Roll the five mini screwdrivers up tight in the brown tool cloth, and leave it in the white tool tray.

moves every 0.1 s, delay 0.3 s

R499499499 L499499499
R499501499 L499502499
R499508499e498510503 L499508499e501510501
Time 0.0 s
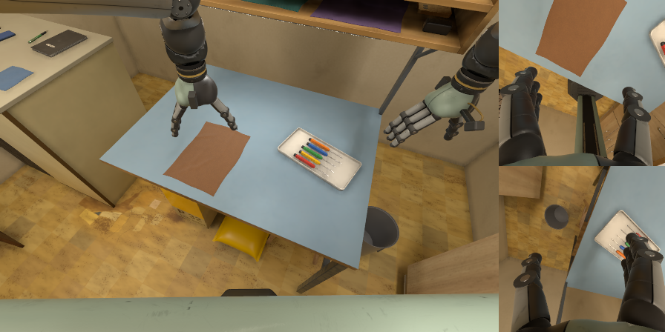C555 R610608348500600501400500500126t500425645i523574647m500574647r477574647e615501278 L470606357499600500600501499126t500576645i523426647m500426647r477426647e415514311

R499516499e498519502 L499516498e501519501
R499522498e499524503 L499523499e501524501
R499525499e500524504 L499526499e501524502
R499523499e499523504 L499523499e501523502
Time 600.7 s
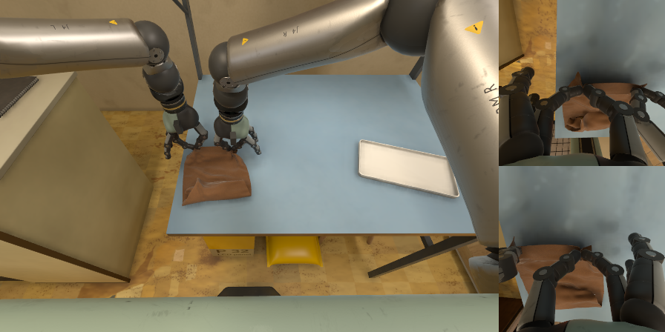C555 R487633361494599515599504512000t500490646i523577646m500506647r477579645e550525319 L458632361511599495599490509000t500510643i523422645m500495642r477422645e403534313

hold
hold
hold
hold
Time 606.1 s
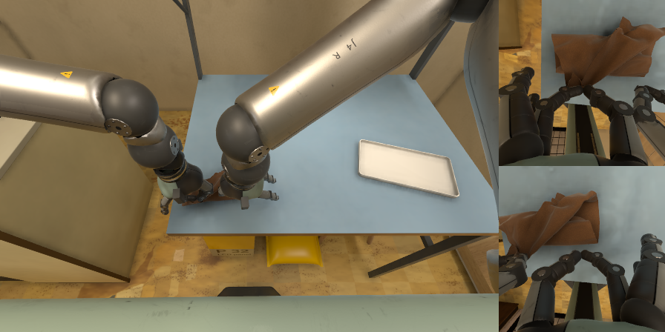C555 R493628319492596528599505513000t500490644i523590639m500505646r477590638e555515315 L466629316508599510599491511000t500510643i523422645m500495642r477422645e392532306

R499494519496500499500t500480501i500511491m500522501r500510492
R498496518496500499500t500485500i500507494m500516500
R497498518497500499500t500492500r500503497
R496500518497500499500i500504496m500502500
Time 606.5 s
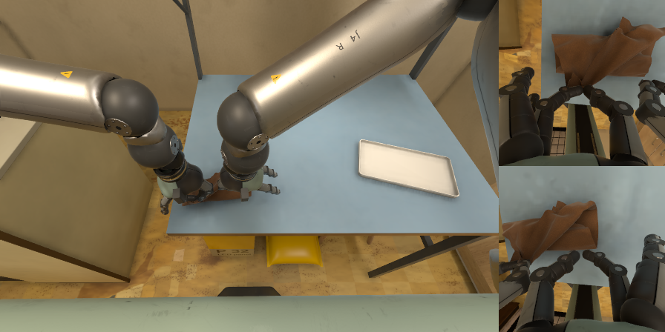C555 R493627323493596526599504513009t500485644i523596635m500512647r477595635e558514315 L466629316508599510599491511000t500510643i523422645m500495642r477422645e392532306

R495500519496500499500i500503497r500503498
R494501519496501499500
R494501519496501499500i500503497r500504496
R496501514497500499500t500501500m500499500r500502498
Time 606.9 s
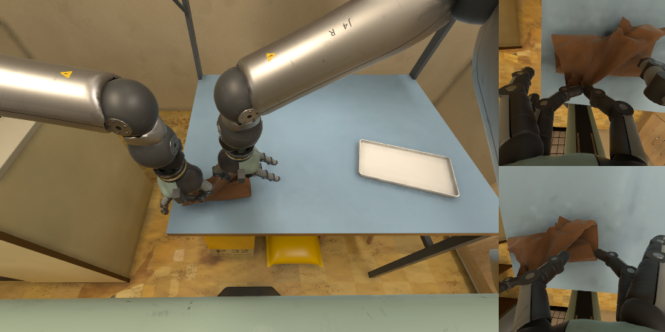C555 R492626332494598520599503513038t500471645i523600631m500527647r477599632e559516316 L466629316508599510599491511000t500510643i523422645m500495642r477422645e392531306

hold
R501499500
hold
hold
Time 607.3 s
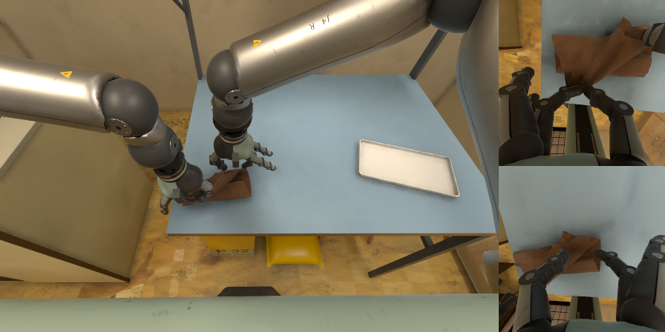C555 R489627339496599514599502512038t500471645i523600631m500527647r477602630e556518317 L466629316508599510599491511000t500510643i523422645m500495642r477422645e392531306

R499501503501492499500
R498503506500484499500e493498499
R497504507500481499500
R497503507500481498500
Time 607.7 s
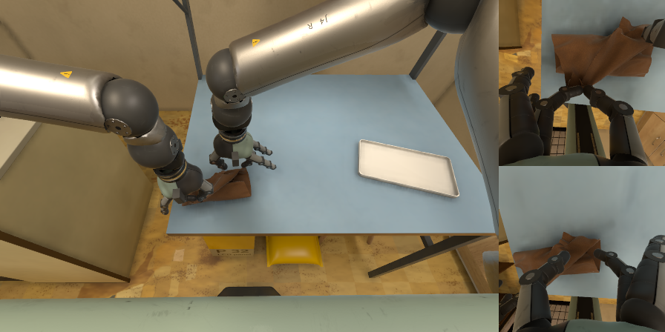C555 R489627340496599514599502512037t500472645i523600631m500526647r477602629e556518317 L466629316508599510599491511000t500510643i523422645m500495642r477422645e392531306

R497503507501481498500
R498503507501481499500
R498504506500481499500
R498504506500481498500
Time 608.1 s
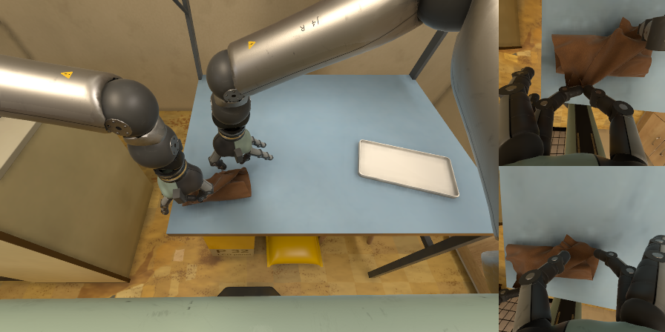C555 R488629343495599513593499538037t500472645i523600631m500526647r477602629e553517316 L466629316508599510599491511000t500510643i523422645m500495642r477422645e392532306

R497503507500481498500
R497503507500482498500
R497504507501482499500
R498505505501483499500
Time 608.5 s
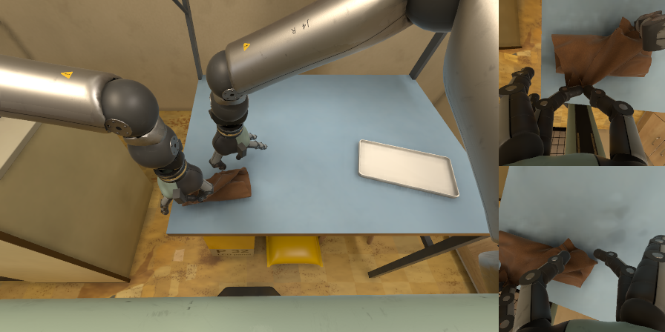C555 R486631346494599512578497563037t500472645i523600631m500526647r477602629e550517316 L466629316508599510599491511000t500510643i523422645m500495642r477422645e392532306

R500507502500489499500
R500510499
R500510498
R500508498
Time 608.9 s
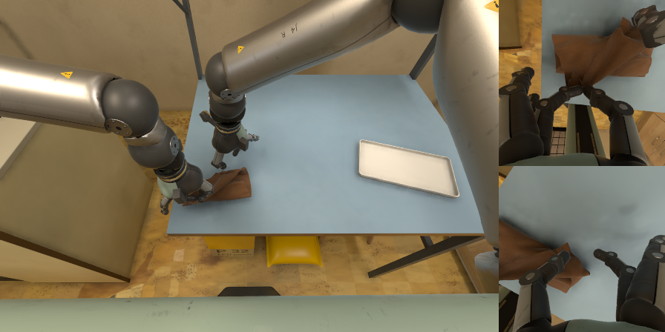C555 R485633350494599511558495581037t500472645i523600631m500526647r477602629e547518316 L466629316508599510599491511000t500510643i523422645m500495642r477422645e392532306

R501507499
R501506498
R501503498
hold
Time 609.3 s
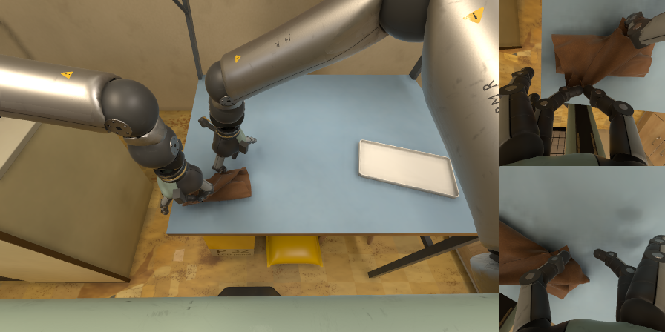C555 R485637350494599510555495583037t500472645i523600631m500526647r477602629e545520317 L466629316508599510599491511000t500510643i523422645m500495642r477422645e392532306

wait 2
R501500500
hold
R501500499
R501500499
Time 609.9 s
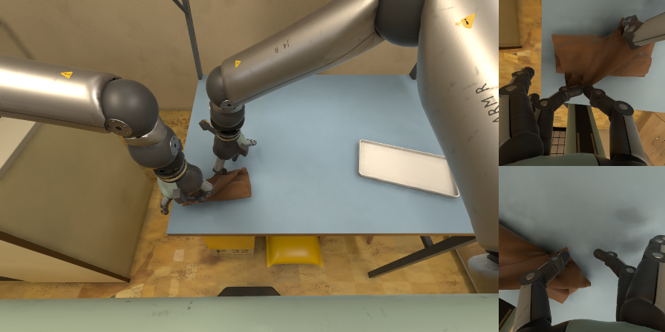C555 R485639349494599510555495583037t500472645i523600631m500526647r477602629e545522317 L466629316508599510599491511000t500510643i523422645m500495642r477422645e392532306

R501501499
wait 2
R501501500 L499496506
R502501501 L498493512499500499500
R503501501 L497492515499500498500
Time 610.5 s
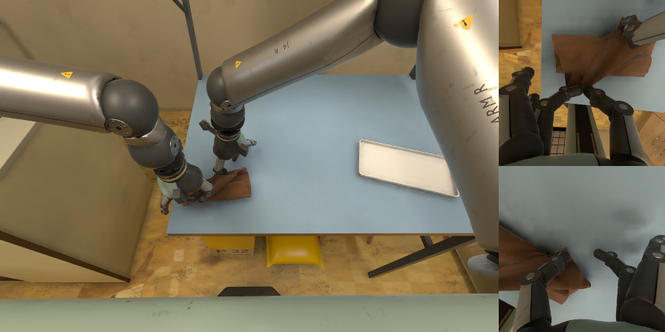C555 R485639350494599510555495583036t500472645i523600631m500526647r477602629e545522317 L466629316508599510599491511000t500510643i523422645m500495642r477422645e392532306

R503501501 L497492515499500498500
R503501501 L497491515
R503501501 L497491514499500498500e497495495
R504501501t500501500 L498492514
